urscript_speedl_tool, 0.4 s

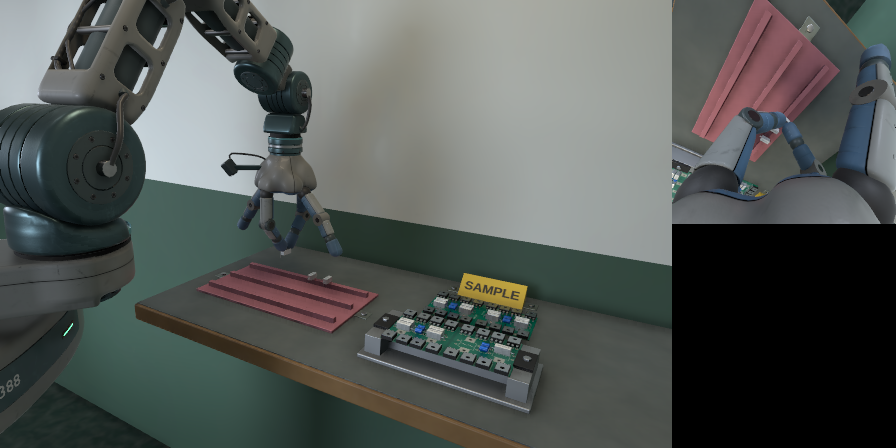R -86 260 811, 0 100 0, 62 0 78, 0, tips 0 -9 157, 116 0 145, 0 10 157, -116 0 144. Base. Camera 341, 1 27 96, 100 -3 0

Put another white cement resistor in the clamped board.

speedl(in_tool([-0.229, -0.023, -0.005, 0.01, -0.01, 0.76]), a=5)
rq_move(255)
set_thumb([0.000, 0.000, 0.000])
set_index([0.000, 0.000, 0.000])
set_middle([0.000, 0.000, 0.000])
set_ring([0.000, 0.000, 0.000])
set_base([0.000, 0.000, 0.000])
